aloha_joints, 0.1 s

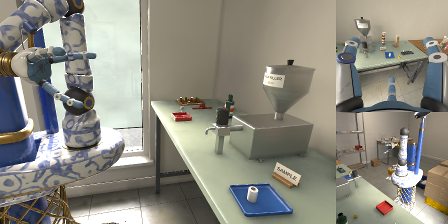R joints 141 -8 -4 138 70 105 -18, 62 -276 340, 86 -50 -7, -48 -77 -42, 142, tips 0 -82 147, 71 41 147, -71 41 147. Torso joints 489. Base. Camera 51 -805 396, 42 86 -30, 90 -43 2
[2.462, -0.138, -0.067, 2.405, 1.226, 1.841, -0.317, 1.00, 0.000, -0.082, 0.147, 0.071, 0.041, 0.147, -0.071, 0.041, 0.147, 0.489, 0.000, 0.000, 0.000]

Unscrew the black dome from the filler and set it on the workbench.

[2.464, -0.139, -0.069, 2.406, 1.224, 1.845, -0.318, 1.00, 0.000, -0.082, 0.147, 0.071, 0.041, 0.147, -0.071, 0.041, 0.147, 0.489, 0.023, -0.034, 0.001]
